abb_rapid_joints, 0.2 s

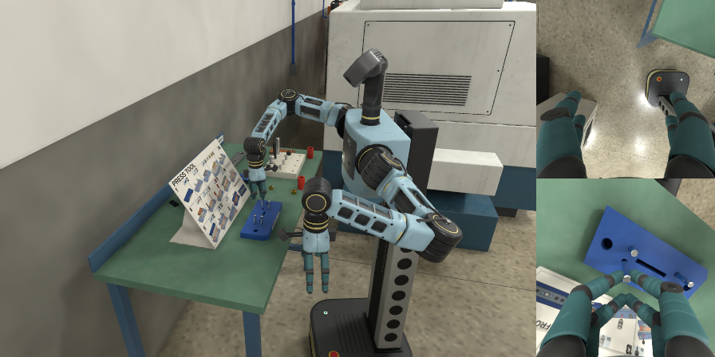R joints 103 35 -114 103 -81 69 140, 452 -112 954, -2 5 -100, -24 97 5, 3, tips 18 -8 130, 19 11 131, -19 4 130, -19 -5 129. L joints 121 110 -99 119 -89 112 -80, 299 481 1081, 0 0 -100, 0 -100 0, 112, tips 19 66 131, 19 -66 131, -19 -66 131, -19 66 131. Torso joints 737. Base. Camera 413 1210 1738, 0 -88 -47, -100 2 -3
T_ROB_R: MoveAbsJ [103.1,35.1,-114.4,103.5,-81.0,69.4,140.2], vmax, fine, tool0;
T_ROB_R: g_MoveTo 2.8;
T_ROB_R: Set_thumb [18.2,-8.2,130.1];
T_ROB_R: Set_index [18.6,10.8,131.2];
T_ROB_R: Set_middle [-18.6,4.4,129.6];
T_ROB_R: Set_ring [-18.6,-5.1,129.3];
T_ROB_L: MoveAbsJ [120.7,109.9,-99.4,119.3,-89.3,112.1,-79.6], vmax, fine, tool0;
T_ROB_L: g_MoveTo 111.7;
T_ROB_L: Set_thumb [18.6,66.1,131.1];
T_ROB_L: Set_index [18.6,-66.1,131.0];
T_ROB_L: Set_middle [-18.6,-66.1,131.0];
T_ROB_L: Set_ring [-18.6,66.1,131.0];
Set_torso [737.2];
Set_base [0.0,0.0,0.0];

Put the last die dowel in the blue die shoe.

T_ROB_R: MoveAbsJ [102.9,35.4,-114.5,103.7,-81.5,68.8,140.3], vmax, fine, tool0;
T_ROB_R: g_MoveTo 0.0;
T_ROB_R: Set_thumb [18.3,14.9,116.1];
T_ROB_R: Set_index [18.6,-28.1,102.2];
T_ROB_R: Set_middle [-18.6,-27.9,103.5];
T_ROB_R: Set_ring [-18.6,27.8,104.5];
Set_base [0.1,0.0,0.0];
